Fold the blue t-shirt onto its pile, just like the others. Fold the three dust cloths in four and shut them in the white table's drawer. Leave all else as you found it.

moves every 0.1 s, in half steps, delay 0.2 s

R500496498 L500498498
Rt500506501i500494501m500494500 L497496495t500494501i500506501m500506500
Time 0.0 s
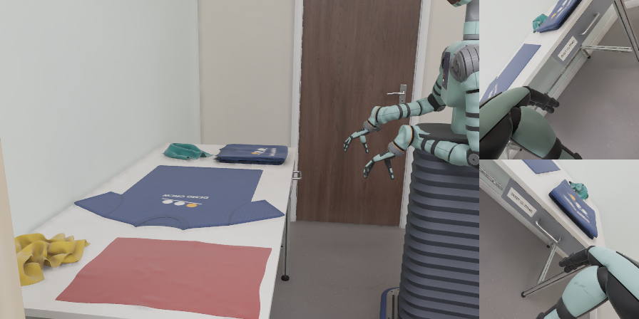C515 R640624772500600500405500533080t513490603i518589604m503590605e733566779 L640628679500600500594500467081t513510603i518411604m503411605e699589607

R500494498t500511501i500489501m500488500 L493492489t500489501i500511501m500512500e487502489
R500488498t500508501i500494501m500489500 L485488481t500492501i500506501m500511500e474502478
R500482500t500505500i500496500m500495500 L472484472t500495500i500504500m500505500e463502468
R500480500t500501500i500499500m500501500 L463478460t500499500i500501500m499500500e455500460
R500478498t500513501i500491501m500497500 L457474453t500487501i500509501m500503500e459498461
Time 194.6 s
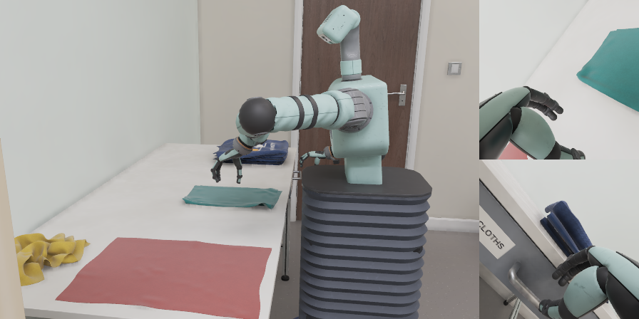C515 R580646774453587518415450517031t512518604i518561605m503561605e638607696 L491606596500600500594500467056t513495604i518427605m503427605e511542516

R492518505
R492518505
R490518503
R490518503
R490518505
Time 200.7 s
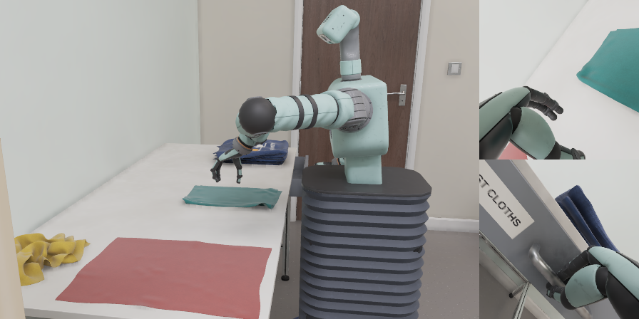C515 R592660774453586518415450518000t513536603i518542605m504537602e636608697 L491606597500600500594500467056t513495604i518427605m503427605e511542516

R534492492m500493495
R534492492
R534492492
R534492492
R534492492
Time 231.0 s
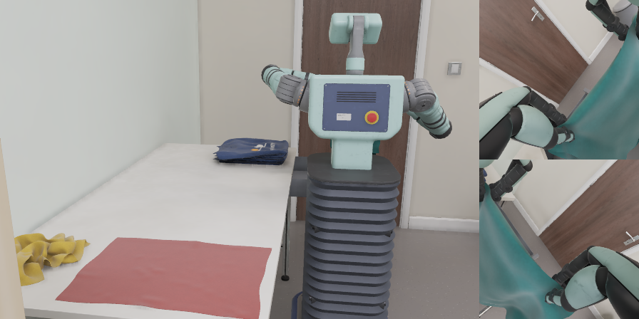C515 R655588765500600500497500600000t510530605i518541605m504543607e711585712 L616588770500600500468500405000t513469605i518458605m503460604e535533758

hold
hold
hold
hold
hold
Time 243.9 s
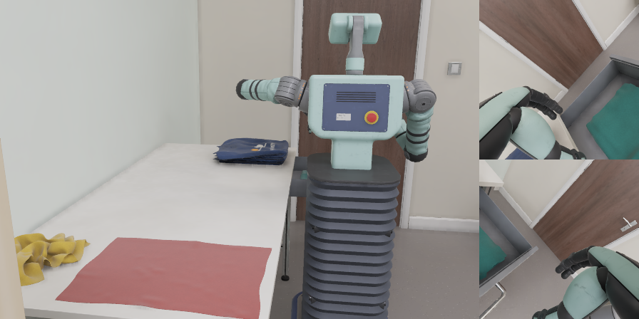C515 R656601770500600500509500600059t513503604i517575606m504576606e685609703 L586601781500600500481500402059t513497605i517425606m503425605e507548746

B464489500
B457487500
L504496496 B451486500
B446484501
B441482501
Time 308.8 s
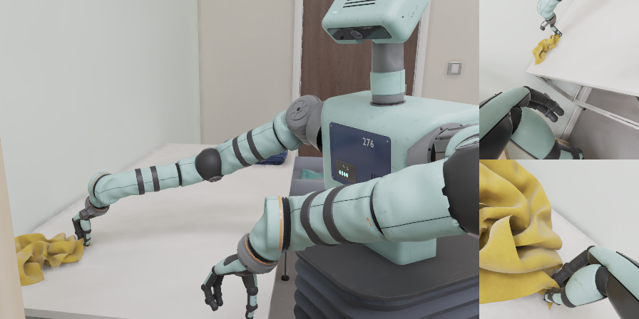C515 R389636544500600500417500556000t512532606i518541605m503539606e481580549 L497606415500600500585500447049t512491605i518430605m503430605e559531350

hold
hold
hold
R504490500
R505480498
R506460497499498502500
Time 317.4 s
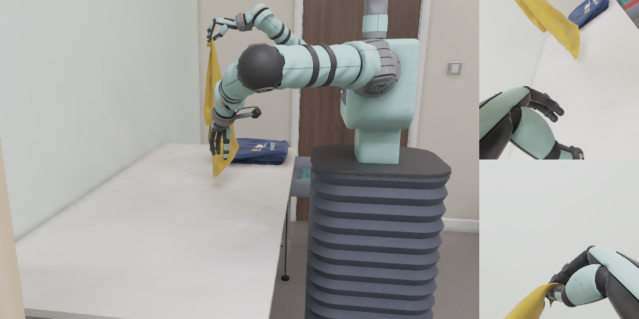C515 R473496671439579513423438516000t511535604i518539604m503538605e569513698 L486575560500600499543499410049t512491605i518430605m503430605e510511468

hold
hold
hold
hold
hold
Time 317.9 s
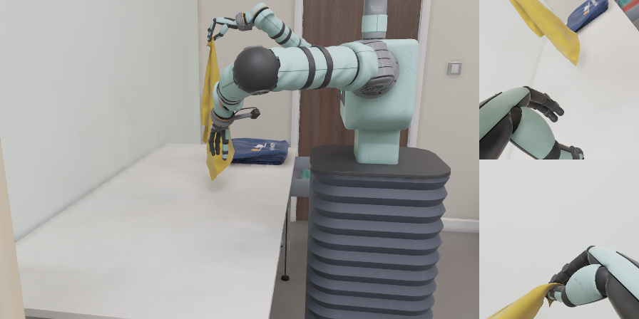C515 R473496671440579514423438517000t511535604i518539604m503538605e572513699 L486576561501600500542500409049t512491605i518430605m503430605e509511471

hold
hold
hold
hold
hold
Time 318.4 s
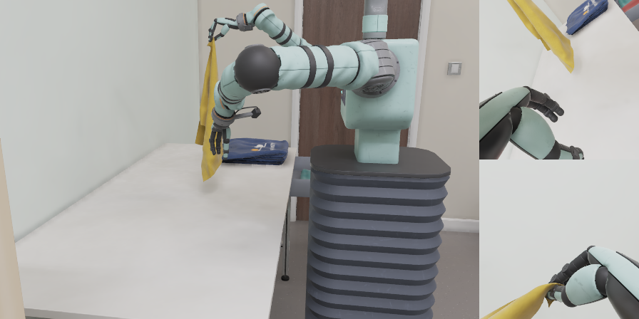C515 R474496672440579513423438517000t511535604i518539604m503538605e572513699 L486576562501600500542500409049t512491605i518430605m503430605e509511471

hold
hold
hold
hold
hold
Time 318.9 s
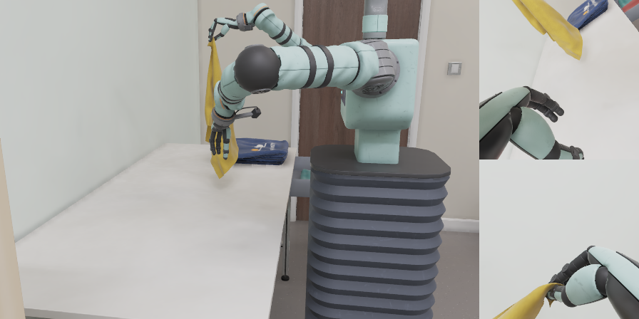C515 R474496672440579513423438517000t511535604i518539604m503538605e572513699 L487576562501600500542500409049t512491605i518430605m503430605e509511471

hold
hold
hold
hold
hold
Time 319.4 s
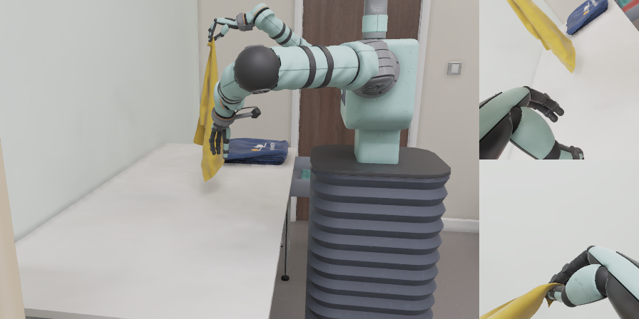C515 R474496672440579513423438517000t511535604i518539604m503538605e572513699 L486576562501600500542500409049t512491605i518430605m503430605e509511471

hold
hold
hold
hold
hold
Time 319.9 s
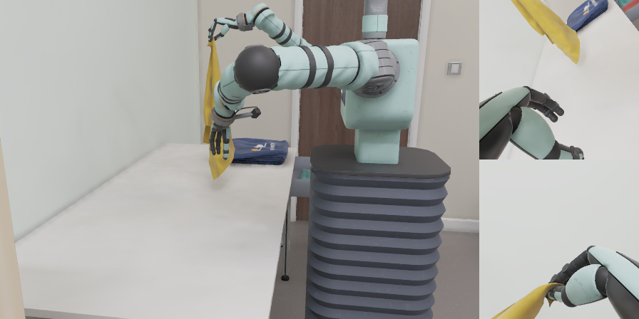C515 R474496672440579513423438517000t511535604i518539604m503538605e572513699 L486576562501600500542500409049t512491605i518430605m503430605e509511471

hold
hold
hold
hold
hold
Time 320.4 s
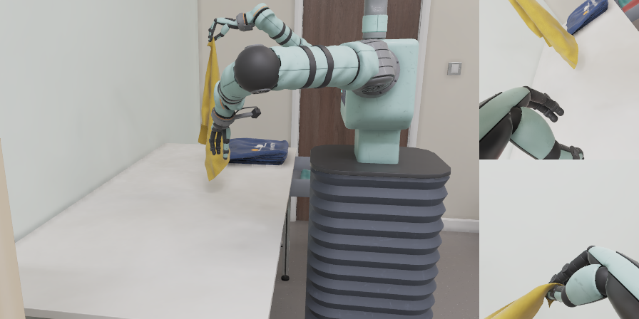C515 R474496672440579513423438517000t511535604i518539604m503538605e572513699 L486576562501600500542500409049t512491605i518430605m503430605e509511471

hold
hold
hold
hold
hold
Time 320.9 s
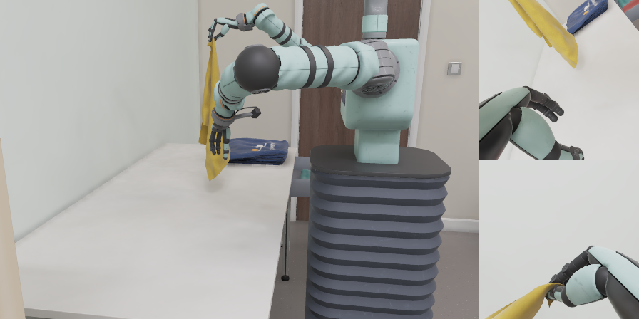C515 R474496672440579513423438517000t511535604i518539604m503538605e572513699 L486576562501600500542500409049t512491605i518430605m503430605e509511471

hold
hold
hold
hold
hold
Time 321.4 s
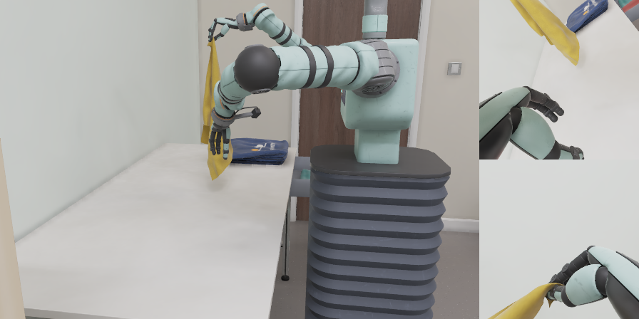C515 R474496672440579513423438517000t511535604i518539604m503538605e572513699 L486576562501600500542500409049t512491605i518430605m503430605e509511471

hold
hold
hold
hold
hold
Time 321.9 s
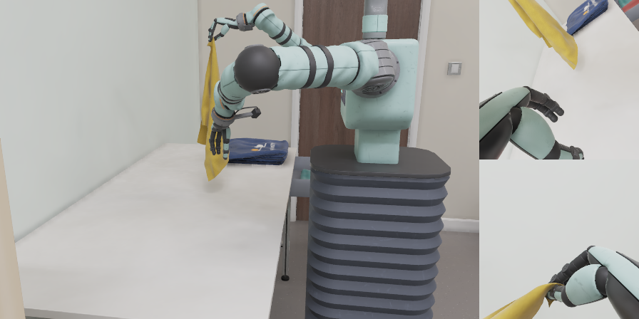C515 R474496672440579513423438517000t511535604i518539604m503538605e572513699 L486576562501600500542500409049t512491605i518430605m503430605e509511471

hold
hold
hold
hold
hold
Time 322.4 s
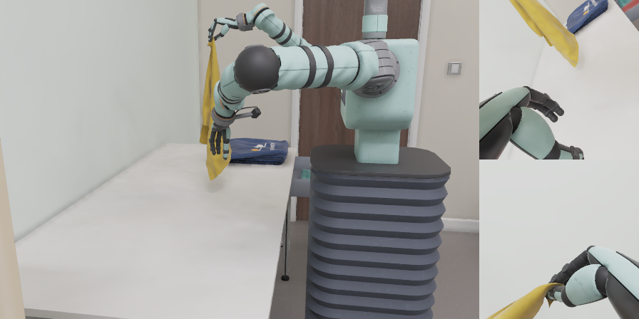C515 R474496672440579513423438517000t511535604i518539604m503538605e572513699 L486576562501600500542500409049t512491605i518430605m503430605e509511471

hold
Lt500503500i500496500m500496500
R502496496500498500500 L502498498502498500500t500505500i500495500m500495500
R501496492 L500498496504496500500
R501496490500496500500 L498500496506496498500
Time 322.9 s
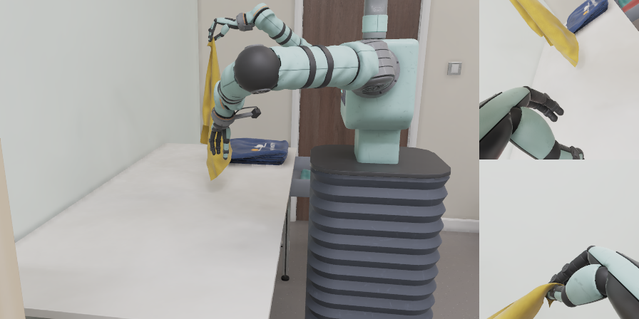C515 R474496672440579513423438517000t511535604i518539604m503538605e572513699 L486576562501600500542500409052t512493605i518428605m503428605e509511471

R501496488500494500500 L498500494506494498500
R501496486500492500500 L498500494508492497500
R499496482500490500500 L498502494512490497500
R499496480500490500500 L495502492512488497500
R498494478500488502500 L495502490514488495500
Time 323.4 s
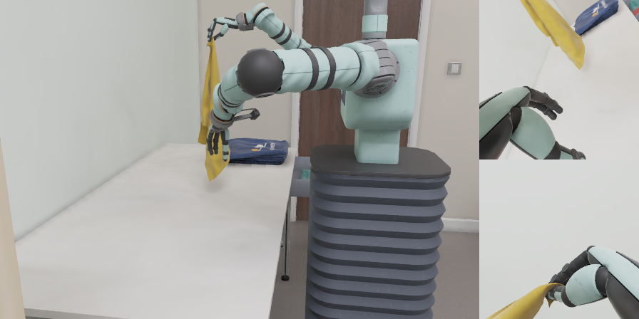C515 R473496669439579510422438512000t511535604i518539604m503538605e571513699 L485576561503600507548504412058t512496605i518425605m503425605e511513469

R498494474500486502500 L493504490516486495500
R496496472500484500500 L493506490518484495500
R496496472500482500500 L493506490518484493500
R496496472500482500500 L493506488518482493500
R498496470500484500500 L493504488520482495500
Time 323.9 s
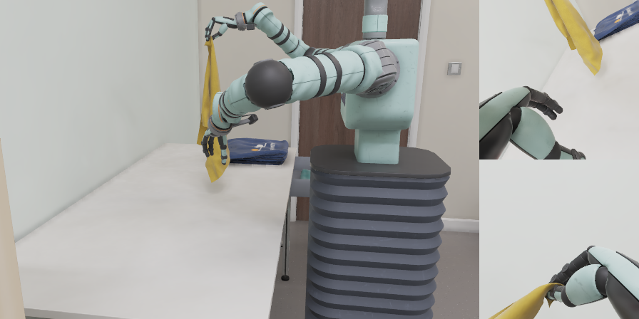C515 R472495663438579502421438502000t511535604i518539604m503538605e569514699 L483578559506597521559514421058t512496605i518425605m503425605e514518464

R498496472500484500500 L493506490520484495500
R496496472500482500500 L493506490518484495500
R496496472500482500500 L491506491518482495500
R496494472500484500500 L491506491520482495500
R496494472498484500500 L493506490520482495500
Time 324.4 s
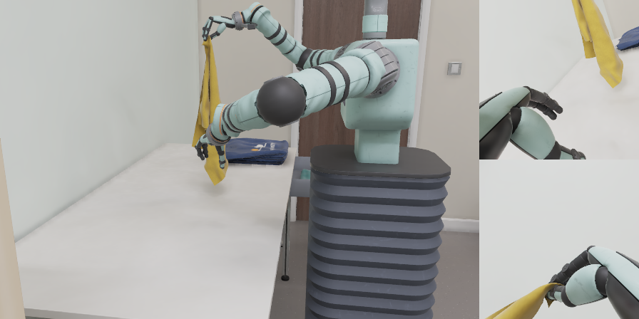C515 R470495655439579492422438489000t511535604i518539604m503538605e566515697 L481580557507592539573522435058t512496605i518425605m503425605e520525459

R496496470498482500500 L493506490518482493500
R498496470500482502500 L493506490518482493500
R496496472500484502500 L493506492520484495500
R496496472500484500500 L493506492520484495500
R496496472500482500500 L493506490518482495500
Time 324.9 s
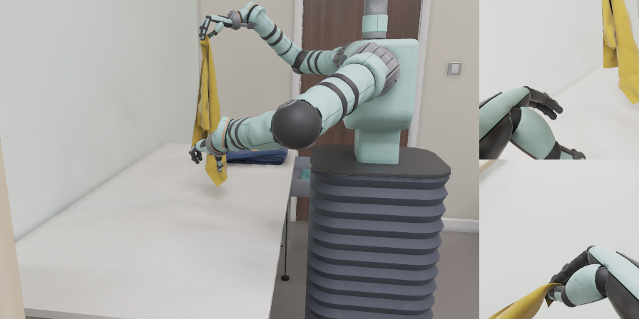C515 R469495646441578482425438477000t511535604i518538604m503538605e562517696 L478582555505583556584527453058t512496605i518425605m503425605e527536455

R496496472500482500500 L493506490518482495500
R496496472500484500500 L495506492518482495500
R496496472500484500500 L495506492518482495500
R496494474500484500500 L493506492520482495500
R496496472500484500500 L493506492520482495500
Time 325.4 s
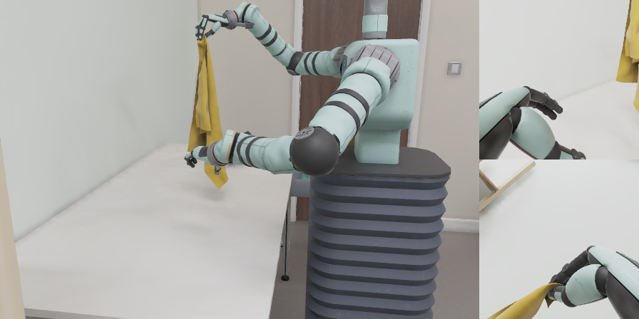C515 R467495638445579473430438465000t511535604i518538604m503538605e556518693 L475584553499572570592528472058t512496605i518425605m503425605e536548455

R496496472500484500500 L493508492518482495500
R496496472500482502500i496476484 L493508492518482495500
R496496472498482502500 L493506492520482495500
R496494472498484500500 L495506492520484495500
R496494472500484500500 L495506492518484493500
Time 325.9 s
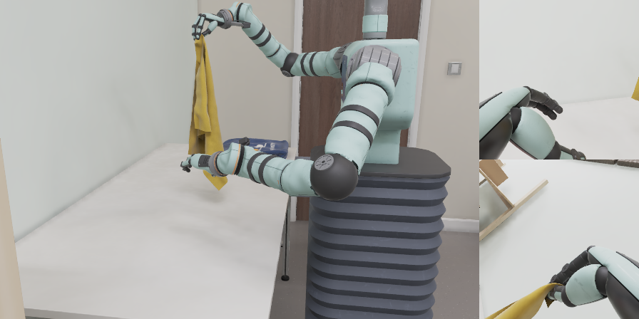C515 R465494631450579464436438454000t511535604i518538604m503538605e550519689 L473586552490558580596526493058t512496605i518425605m503425605e546562458

R496496472500484500500 L493506492518482493500
R496496472500484500500 L494506494518482495500
R496496472500482500500 L496506494518482495500
R496496472500482500500 L495506492518482495500
R496496472500484500500 L493508492520482495500
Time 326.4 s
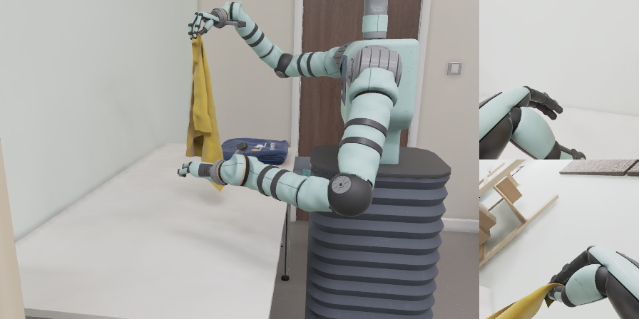C515 R463494623456579456444438444000t511535604i518538604m503538605e544520684 L470588550480545587597519513058t512496605i518425605m503425605e556573465

R496496472500484502500 L494508494520482495500
R496496472500484502500 L496506494516482495500
R496496474500486500500 L496504494516484495500
R496496478500488500500 L496504496514486495500
R499496480500488500500 L498502496512488495500
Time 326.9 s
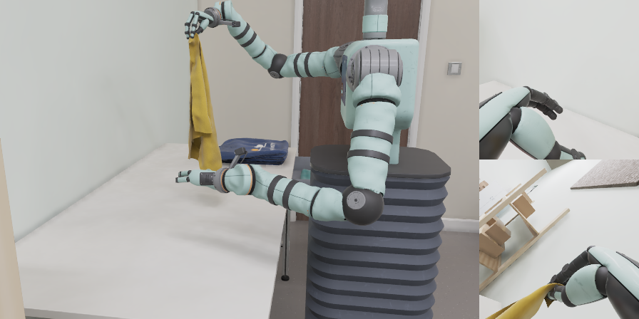C515 R462493615463579450454438436000t511535604i518538604m503538605e537520678 L468590548467531589594510531058t512496605i518425605m503425605e565582475

R499496484500490500500 L498502496512490497500
R499496486500492500500 L498502496510490497500
R501496488500494500500 L500500498508492497500
R501496492500496502500 L500500498506494498500
R502496494500496502500
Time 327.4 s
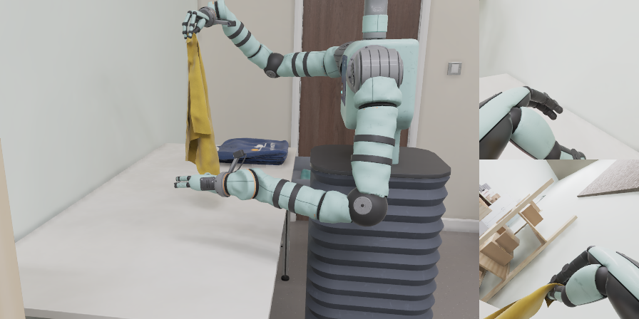C515 R461493610469579447460439432000t511535604i518538604m503538605e533519673 L466591547459523588591502542058t512496605i518425605m503425605e570586484

R502496496 L502498500502498500500
hold
hold
hold
hold
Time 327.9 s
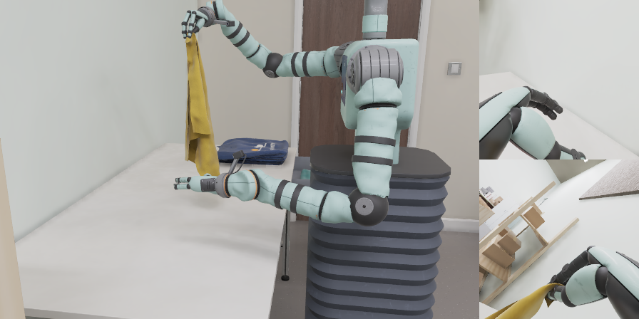C515 R460493609470579446462438431000t511535604i518538604m503538605e532519672 L466591547457521588590500544058t512496605i518425605m503425605e572588487

R504498500
R504498502
hold
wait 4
L498496506500504500500
L495492514500508500500
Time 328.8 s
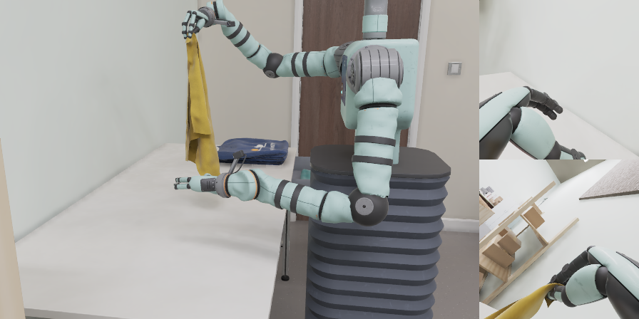C515 R460493609469579446462438431000t511535604i518538604m503538605e532519672 L466591547457521588590500544058t512496605i518425605m503425605e572588487

L490490529502514500500
L487488543502520500500
L483486547502524500500
L482484549502526502500
L482484551502526502500
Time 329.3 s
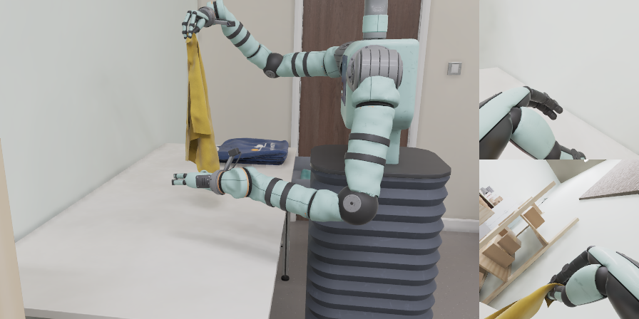C515 R461493609469579447462438431000t511535604i518538604m503538605e532519672 L464590552465520591593500536058t512496605i518425605m503425605e563585483

L484482553502526500500
L486484551500526500500
L485486545500522500500
L488488531500516500500
L493492519500510500500
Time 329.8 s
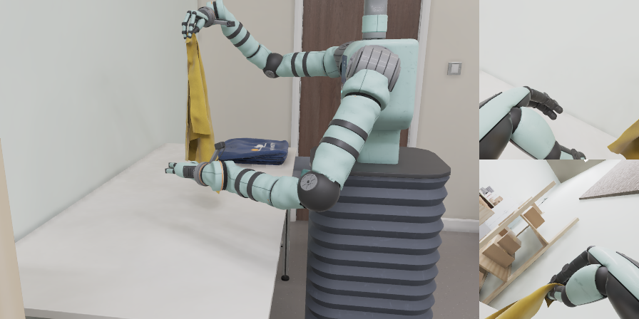C515 R460493609469579447462438431000t511535604i518538604m503538605e533519672 L459586568490518598599500510058t512496605i518425605m503425605e540574478

L499494508500506500500
hold
hold
hold
L503496508t500498500i500503500m500503500
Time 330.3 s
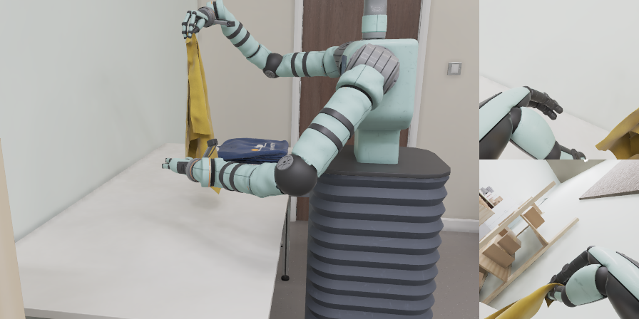C515 R460493609469579446462438431000t511535604i518538604m503538605e533519672 L457585573498517599600500502058t512496605i518425605m503425605e530567478

L501496516t500495500i500506500m500505500
L502496524500498500500m500505500
L500496532500496500500t500496500i500505500m500505500
L501496536t500496500m500504500
L501496536500498500500t500496500i500502500
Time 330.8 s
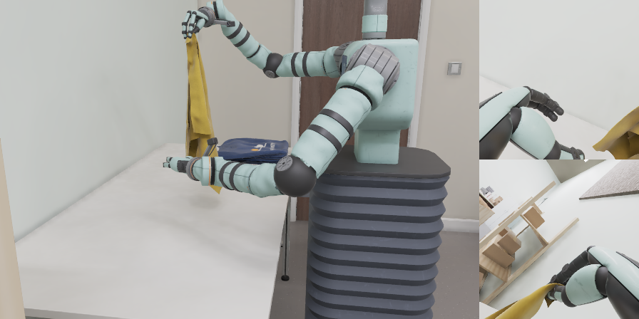C515 R460493609469579447462438431000t511535604i518538604m503538605e533519672 L457585576498517598600500502050t513493605i518430605m503429605e531568481

L501496534500498500500t501490499i500507499m500503499
L501496534500496500500t500499500i500501500m500501500
L501496534t500501500
L503498534
L503500536t500501500
